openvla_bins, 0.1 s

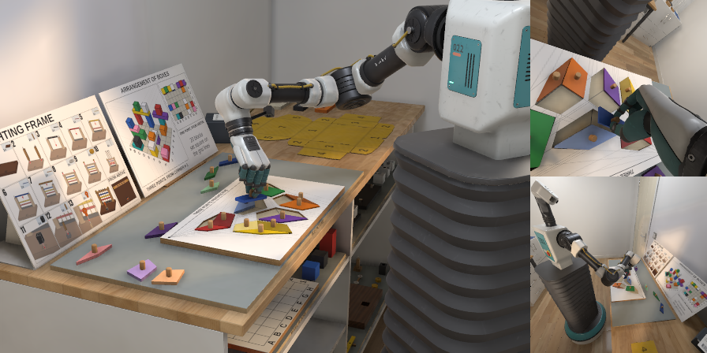R -32 35 1722, -14 91 39, 59 40 -70, 1, tips 15 36 124, 16 58 125, 7 45 62, -10 42 56, -22 42 51. Base. Camera 1567, 0 -94 -34

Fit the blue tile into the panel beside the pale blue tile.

128 128 128 127 128 128 0 128 128 128 128 128 128 128 128 128 128 128 128 128 128 128 128 128 128
